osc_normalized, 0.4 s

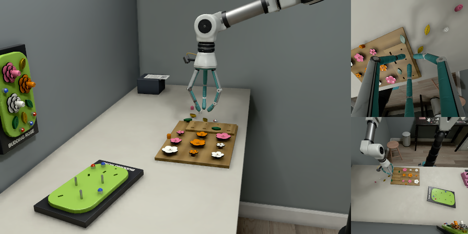R 463 -523 852, 0 7 -100, -76 -64 -5, 27, tips 0 -20 199, 17 10 199, -18 10 199. Base. Camera 243 655 1260, 25 -90 -35, -96 -27 -1

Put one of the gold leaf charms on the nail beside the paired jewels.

[-0.034, -0.107, -0.076, -0.041, 0.001, -0.041, 0.69, 0.000, 0.000, 0.000, 0.000, 0.000, 0.000, 0.000, 0.000, 0.000, 0.000, 0.000, 0.000]
